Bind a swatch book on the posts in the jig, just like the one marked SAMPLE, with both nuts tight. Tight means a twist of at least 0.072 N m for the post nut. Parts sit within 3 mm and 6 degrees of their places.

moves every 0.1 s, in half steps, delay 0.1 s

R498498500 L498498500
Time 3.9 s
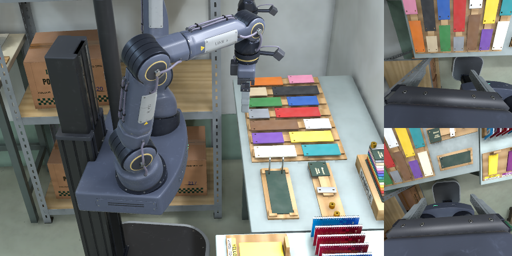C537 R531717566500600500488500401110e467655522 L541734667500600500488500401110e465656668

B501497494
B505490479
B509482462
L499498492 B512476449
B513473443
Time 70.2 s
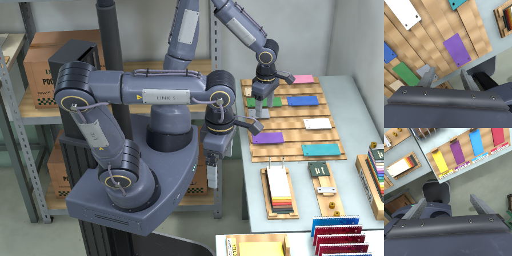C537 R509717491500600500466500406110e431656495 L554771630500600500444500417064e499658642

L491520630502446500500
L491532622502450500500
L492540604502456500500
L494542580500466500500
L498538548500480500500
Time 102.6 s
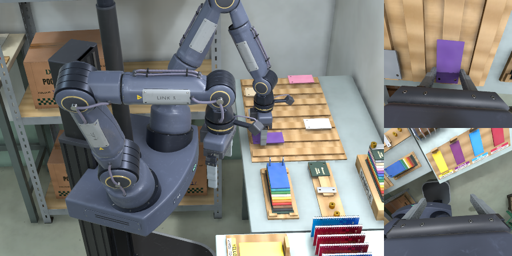C537 R509717491500600500466500406110e431656495 L551792614500600500499500400057e518664630

L504428456500538500500
L504420442500550500500
L506426432500560502500
L506450430500564502500
L509470428500566500500
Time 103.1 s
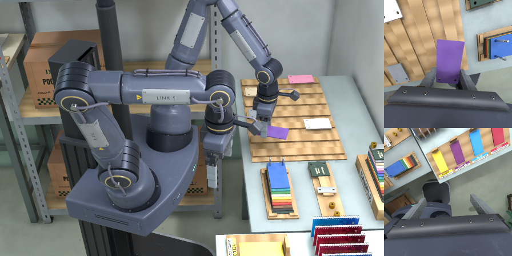C537 R509717491500600500466500406110e431656495 L553774602500600500462500408057e508659633

L506488430500562500500
L507496428498562500500
L507500428498564500500
L509500428500564500500
L508500432500562500500
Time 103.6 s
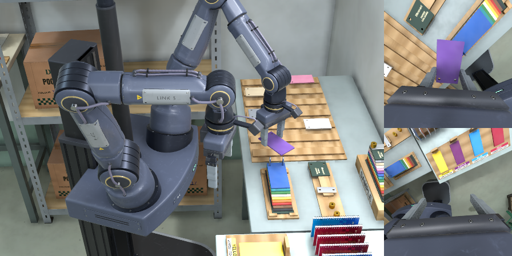C537 R509717491500600500466500406110e431656495 L555770582500600500415500447057e515661626

L506500434498560500500
L504506444498550500500
L504512454498540500500
L503514474500524500500
L500514488500512498500
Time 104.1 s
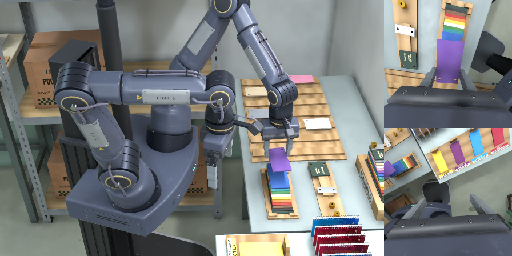C537 R509717491500600500466500406110e431656495 L557772565499600500400499495057e524666618

hold
L498504502
hold
hold
hold
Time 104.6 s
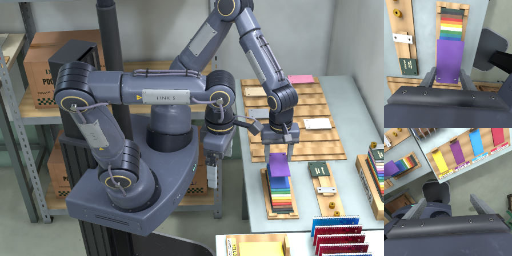C537 R509717491500600500466500406110e431656495 L557774564500600500400500501057e525667616

hold
L500500502
L500502502498500502500
L498506500
L498506500
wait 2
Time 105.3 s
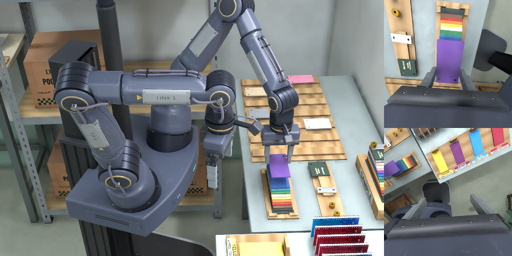C537 R509717491500600500466500406110e431656495 L557776564499600500400499500057e526668616

hold
L498508502
L498518502
L500530502
L500536502
L498528500
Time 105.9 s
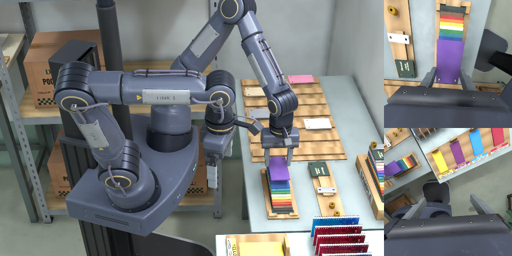C537 R509717491500600500466500406110e431656495 L557779564499600500400499500057e528669615

L498514500500502498510
L498504502500502498507
L498500502500500500500
hold
hold
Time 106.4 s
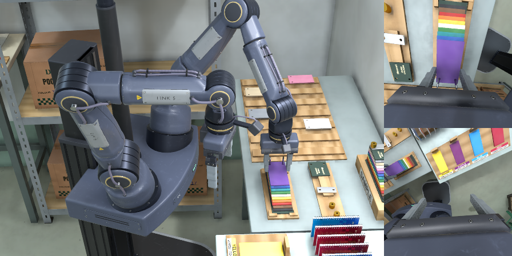C537 R509717491500600500466500406110e431656495 L557784564500600500400500501057e530671613

hold
hold
hold
L500488500
L500474502
L499454504
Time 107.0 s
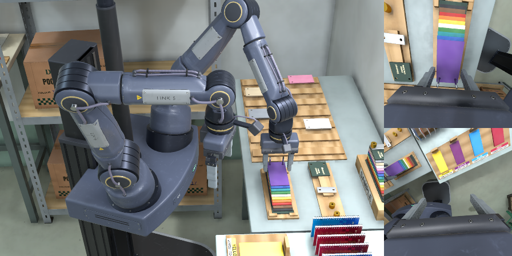C537 R509717491500600500466500406110e431656495 L557783564500600500400500501064e530670614

L500444510500496500500
L506454534500488500500
L517474564500480500500
L526490596500472500500
L530496619500464500500
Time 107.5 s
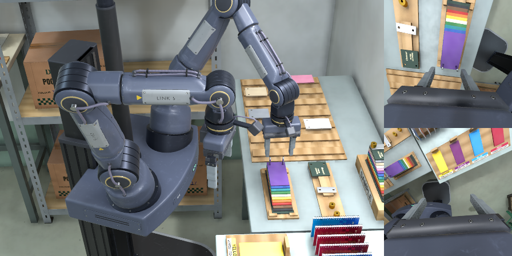C537 R509717491500600500466500406110e431656495 L560772571500600500400500492064e523666622

L532498630500460500500
L532498628500460500500
L536500632502460500500
L534500628502460500500
L534498630500460500500
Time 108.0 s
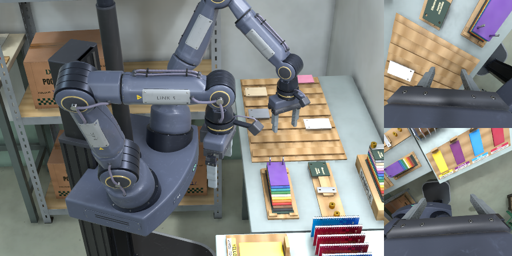C537 R509717491500600500466500406110e431656495 L569772605500600500409499458064e516664635

L532498630500460500500
L533498626502460500500
L534500630502458498500
L534500630500460498500
L534498630500460500500
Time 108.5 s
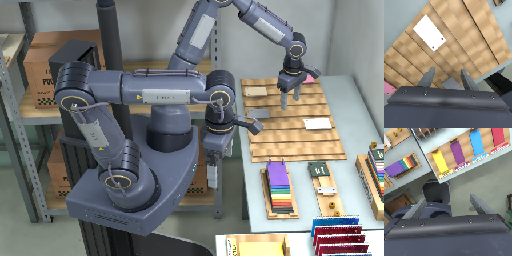C537 R509717491500600500466500406110e431656495 L578771637499600500429499429064e516666643

L534498630502460500500
L534498628502460500500
L534500630500460498500
L533504626500460498500
L531518623502460500500
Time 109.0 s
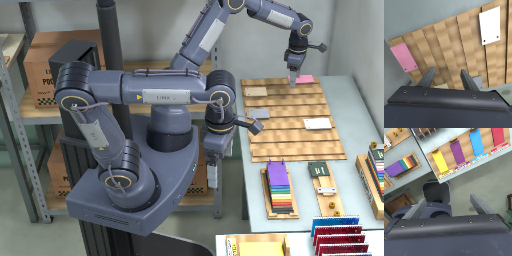C537 R509717491500600500466500406110e431656495 L589772676500600499465499406064e525676651

L532532619502462500500
L528540606500468498500
L520542583500474498500
L512538549502484498500
L506532523502492498500
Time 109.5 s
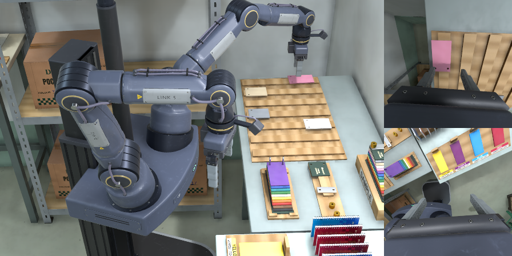C537 R509717491500600500466500406110e431656495 L596780706499600499496499400064e536698662

L503520507
L500514502
L498508500
hold
hold
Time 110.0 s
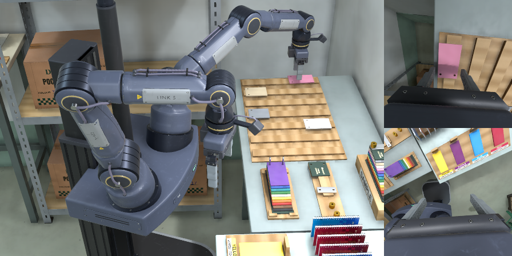C537 R509717491500600500466500406110e431656495 L597787709500600500500500400064e538703664

hold
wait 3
L496496497
hold
hold
hold
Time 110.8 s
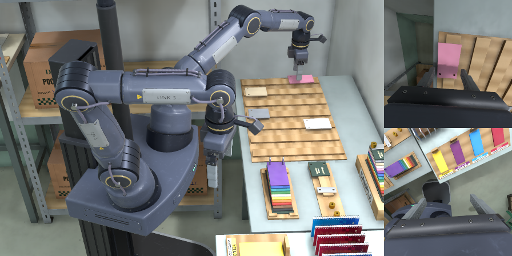C537 R509717491500600500466500406110e431656495 L597787709500600500500500400064e538703664

L498504498
L498510498
L498520498
L498524500
L498520500
L498508500
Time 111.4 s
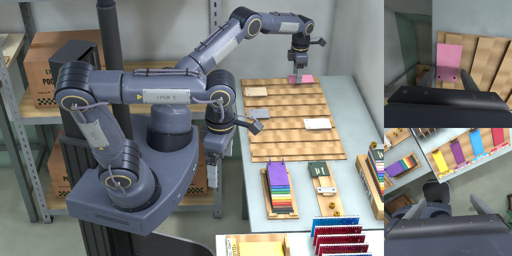C537 R509717491500600500466500406110e431656495 L597790709500600500500500400064e539705665

hold
hold
L498498498500500500483
hold
hold
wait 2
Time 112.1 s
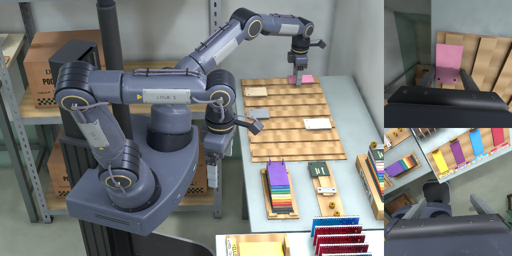C537 R509717491500600500466500406110e431656495 L597792709500600500500500400063e539706665

hold
hold
hold
L497488495
L494476487500504500500
L487454461500512500500
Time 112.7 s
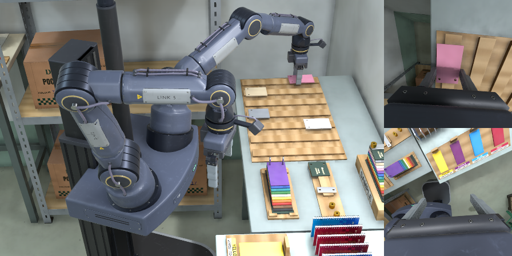C537 R509717491500600500466500406110e431656495 L597791708500600500500500400057e539705664

L479434433500520500500
L472420406500528500500
L467424389500534500500
L466440382500536500500
L466460382500538502500
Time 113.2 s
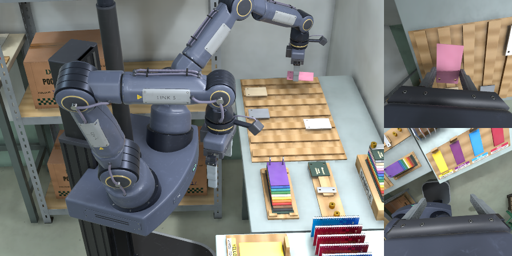C537 R509717491500600500466500406110e431656495 L591774685501600501476501403057e530682655

L466478380498538502500
L464492380498538502500
L466498382500536500500
L466498380500536500500
L466498382500536500500
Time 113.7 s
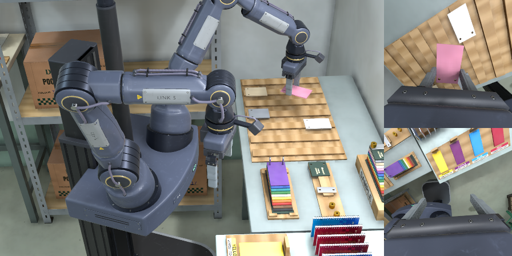C537 R509717491500600500466500406110e431656495 L582770653500600500444501417057e518668645

L464498380498538500500
L466498380498538502500
L466498382500536502500
L467498385500536500500
L466498382498536500500
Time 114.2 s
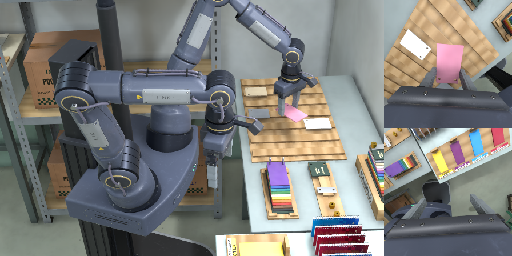C537 R509717491500600500466500406110e431656495 L574770624500600500420500439057e514664639

L466498382498536500500
L466500382500536500500
L466500382500536500500
L466498382500538500500
L467500387500536500500
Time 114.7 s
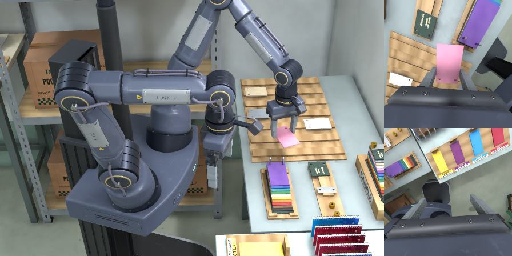C537 R509717491500600500466500406110e431656495 L565770592500600500405500470057e517663630

L470504395498532500500e532514457
L474508414498526502500
L481512436498520500500
L488514463498512500500
L495510485500506500500
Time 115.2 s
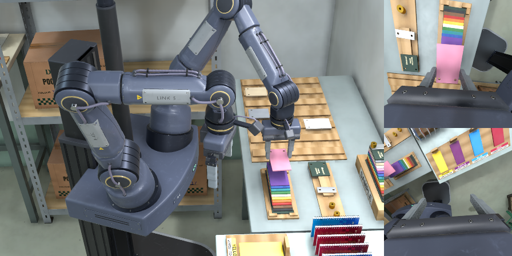C537 R509717491500600500466500406110e431656495 L558772565500600500400500499057e524666619

L497506495
hold
hold
L500500502
hold
hold
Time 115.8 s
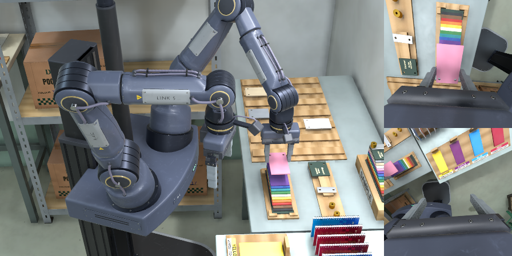C537 R509717491500600500466500406110e431656495 L557774563500600500400500500057e526667617

hold
hold
L497498504
L499500504
L499500504
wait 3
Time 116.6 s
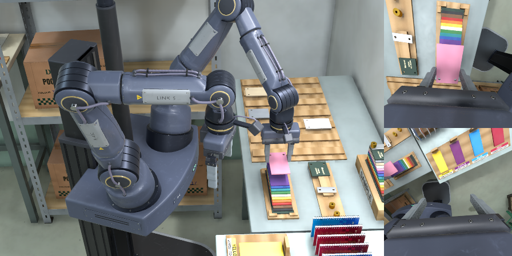C537 R509717491500600500466500406110e431656495 L557774564500600500400500500057e526667617

L498500500
L498504498498502500500
L498506500
L498506502
L498504502
hold
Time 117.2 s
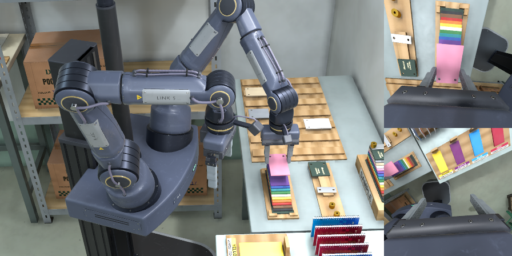C537 R509717491500600500466500406110e431656495 L557776564500600500400500501057e526668617

hold
hold
L500506500
L500514500
L498524502
L498532502
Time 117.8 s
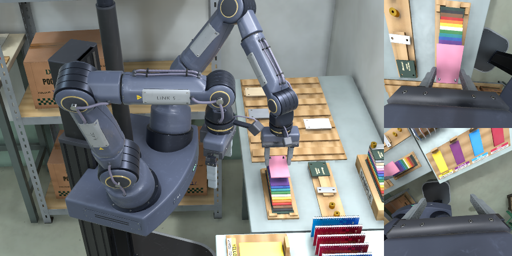C537 R509717491500600500466500406110e431656495 L557778564500600500400500501057e527668616

L500526500
L498514500500500500510
L498504502500500500507
hold
hold
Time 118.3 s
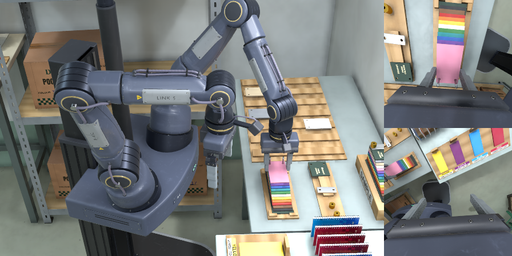C537 R509717491500600500466500406110e431656495 L557783564500600500400500501064e530671614

hold
hold
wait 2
L498486502
L498472502
L500456502
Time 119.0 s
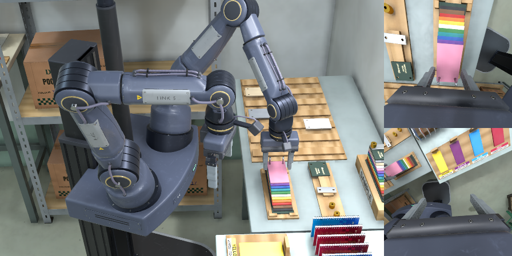C537 R509717491500600500466500406110e431656495 L557781564500600500400500501064e529670614

L505448509500496500500
L518458527500480500500
L529478552500466500500
L545492577500452500500
L555498593500440500500
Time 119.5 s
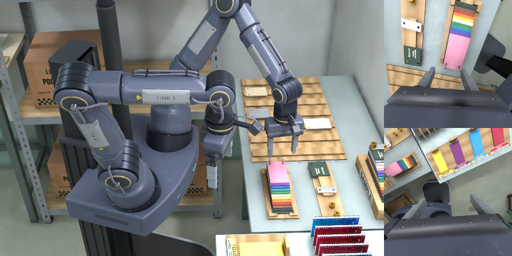C537 R509717491500600500466500406110e431656495 L562772572500600500402500483064e524666621

L558498598500436500500
L561498602502434500500
L561498602502434500500
L560500600500436498500
L561500602500434498500
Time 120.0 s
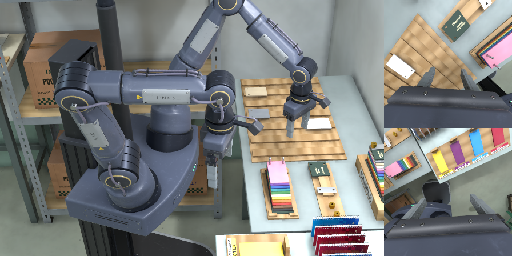C537 R509717491500600500466500406110e431656495 L579771599500600500429500429064e523666628

L558504599500436500500
L558516598500436500500
L558530596500438500500
L550540584502446500500
L537544565502458498500
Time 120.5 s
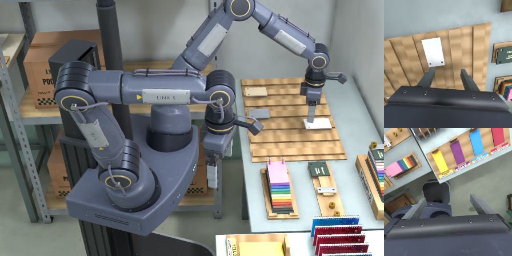C537 R509717491500600500466500406110e431656495 L596776625499600499482499402064e530673633

L522540538500474498500
L511534520500486498500
L503524507
L500516500
L498508500
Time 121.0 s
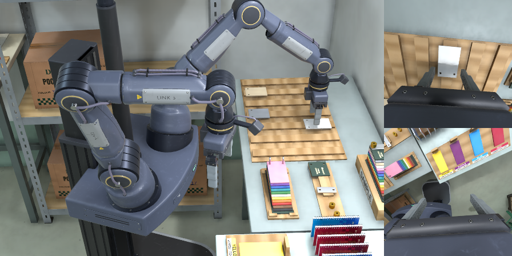C537 R509717491500600500466500406110e431656495 L600786633500600500500500400064e537680634

hold
L498500500
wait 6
L498498498
hold
L498498500
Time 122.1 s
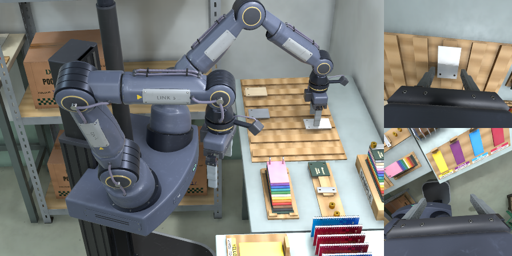C537 R509717491500600500466500406110e431656495 L600787633500600500500500400064e538681634

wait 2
L498504500
L498510500
L498518500
L500522500
L500518502
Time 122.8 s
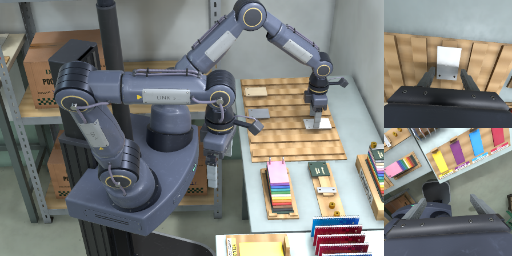C537 R509717491500600500466500406110e431656495 L600789633500600500499500400064e539682634

L498510502
hold
hold
L498498500500500500483
hold
hold
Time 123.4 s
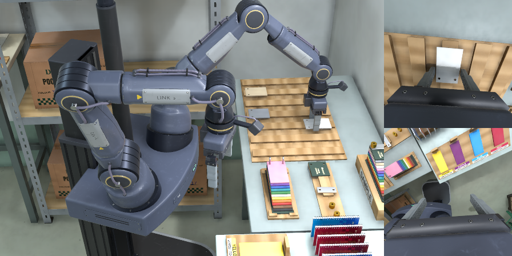C537 R509717491500600500466500406110e431656495 L600792633500600500500500400064e540683634

hold
hold
hold
L497488495500502500500
L490474486500508500500
L476448463500522500500
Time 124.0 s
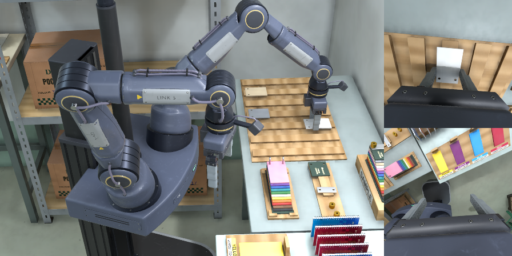C537 R509717491500600500466500406110e431656495 L600792633500600500499500400057e540683634

L462426440500538500500
L447418420500552500500
L439424406500562502500
L440448404500564502500
L440470404500562500500
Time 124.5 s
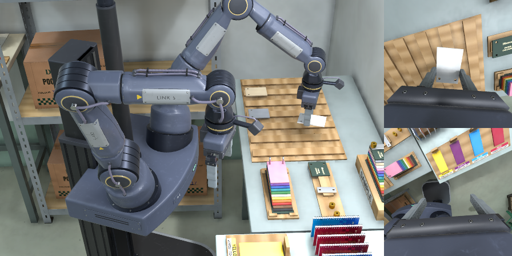C537 R509717491500600500466500406110e431656495 L589774615500600500461500408057e527670631

L438486402500562500500
L436494399500564500500
L438500404500564500500
L439500406498564502500
L439500406498562502500
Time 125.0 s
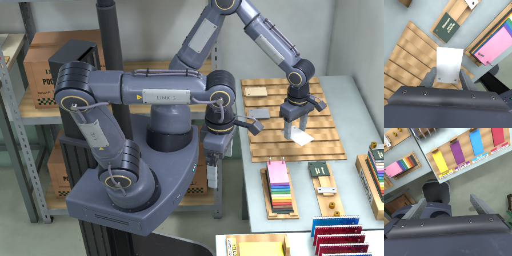C537 R509717491500600500466500406110e431656495 L575770591500600501419501442057e522665626

L439502406500560500500
L449506422500550500500
L460512438500540500500
L476514463498524500500
L487512483498512500500
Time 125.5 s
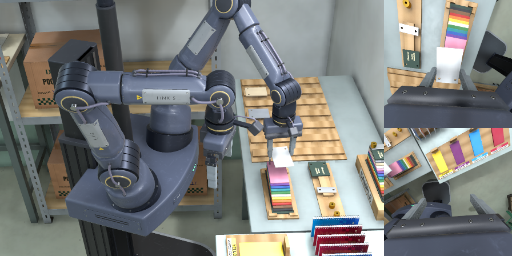C537 R509717491500600500466500406110e431656495 L559772566500600501400500495057e524666618

L495508495
hold
L500500502500500500500
hold
hold
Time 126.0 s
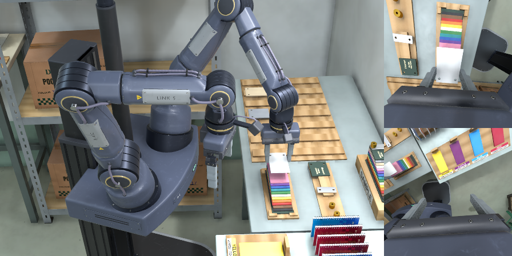C537 R509717491500600500466500406110e431656495 L557774564500600500400500500057e525667616

hold
hold
L498500502
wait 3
L500502502
L500504502500502500500
L498506502
L498506500
hold
